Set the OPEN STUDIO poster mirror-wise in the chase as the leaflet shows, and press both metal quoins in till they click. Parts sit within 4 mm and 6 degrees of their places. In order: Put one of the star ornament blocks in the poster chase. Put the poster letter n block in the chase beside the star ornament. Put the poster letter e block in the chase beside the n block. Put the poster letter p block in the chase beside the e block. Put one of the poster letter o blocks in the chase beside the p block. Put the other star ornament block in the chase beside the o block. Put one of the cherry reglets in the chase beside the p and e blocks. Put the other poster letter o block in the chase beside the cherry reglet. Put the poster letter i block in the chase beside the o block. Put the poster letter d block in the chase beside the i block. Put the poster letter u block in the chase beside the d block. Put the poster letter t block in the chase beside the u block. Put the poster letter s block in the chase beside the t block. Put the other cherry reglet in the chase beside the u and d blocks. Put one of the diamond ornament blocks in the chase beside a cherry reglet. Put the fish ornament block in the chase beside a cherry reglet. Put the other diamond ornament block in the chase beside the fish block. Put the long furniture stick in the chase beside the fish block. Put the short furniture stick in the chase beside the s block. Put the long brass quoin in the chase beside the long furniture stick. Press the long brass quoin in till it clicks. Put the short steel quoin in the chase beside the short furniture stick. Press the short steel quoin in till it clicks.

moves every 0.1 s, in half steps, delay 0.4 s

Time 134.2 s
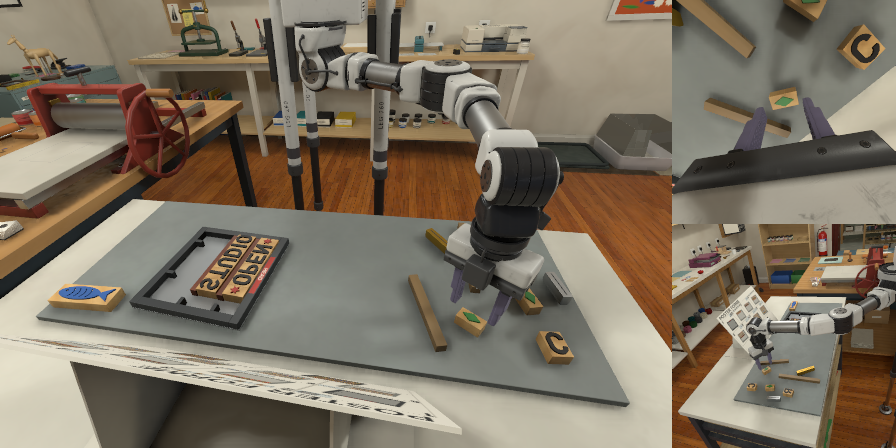C536 R547604331499600500568501427052e553541421

R500522500
R500516500
hold
hold
hold
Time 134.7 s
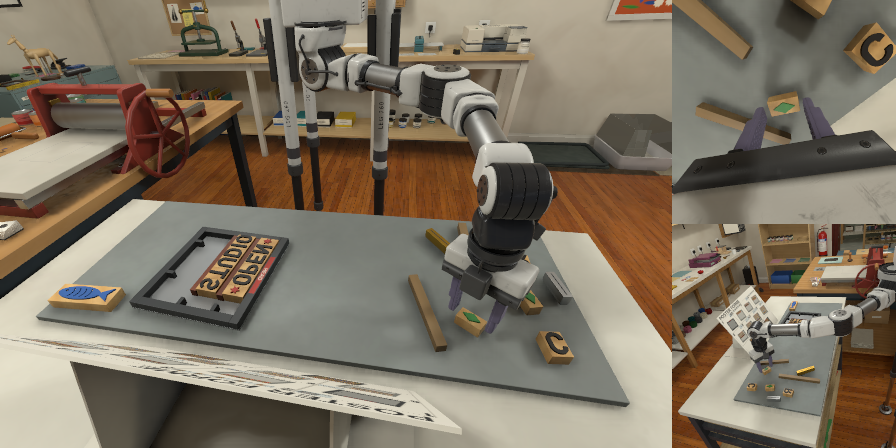C536 R547610331499600500569501427052e552544420

hold
R500500500500500500481
hold
hold
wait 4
R500498500
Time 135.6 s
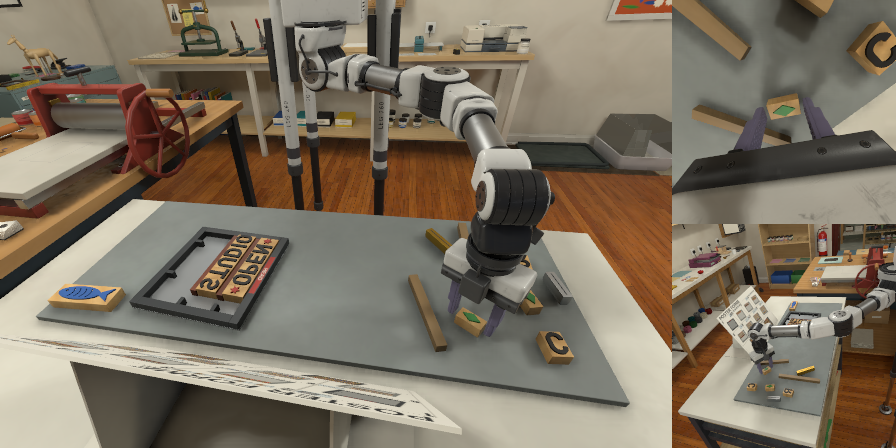C536 R547611331499600500569501427046e552544420

R500494500
R500480500
R497464501
R492446503
R481436510500498500500
R449438526500492500500
R417448543500488500500
